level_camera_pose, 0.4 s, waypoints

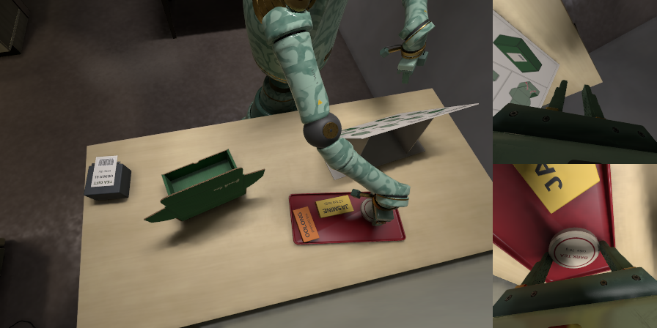R 482 831 168, 26 97 -3, 10 0 99, 89. L 640 687 658, 46 89 -4, 49 -21 85, 30. Base. Camera 853, 2 92 38, 100 -2 0
R620708292526597497510500599089 L660672415546589496549479585030 B500500500

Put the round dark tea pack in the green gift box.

R620707292526597497510500599086
